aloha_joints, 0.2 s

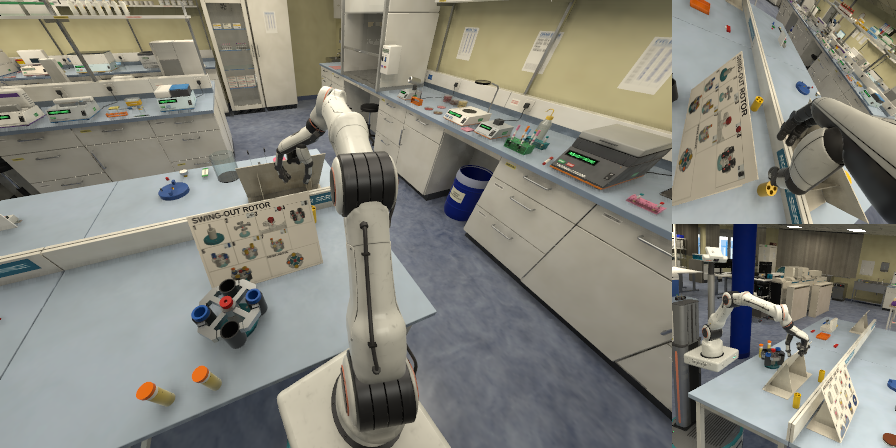R joints 22 32 62 10 88 -98, 725 -126 308, -1 2 -100, 71 70 1, 54, tips 21 29 176, 34 104 178, 9 104 178, -14 57 94, -31 55 84. Torso joints 537. Base. Camera 14 114 759, 63 -37 -68, -50 -86 0
[0.387, 0.556, 1.082, 0.179, 1.528, -1.718, 0.39, 0.021, 0.029, 0.176, 0.034, 0.104, 0.178, 0.009, 0.104, 0.178, -0.014, 0.057, 0.094, -0.031, 0.055, 0.084, 0.537, 0.000, 0.000, 0.000]

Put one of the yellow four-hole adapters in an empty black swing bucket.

[0.413, 0.682, 0.958, 0.186, 1.505, -1.701, 0.39, 0.021, 0.029, 0.176, 0.034, 0.104, 0.178, 0.009, 0.104, 0.178, -0.014, 0.057, 0.094, -0.030, 0.055, 0.084, 0.537, 0.000, 0.000, 0.000]
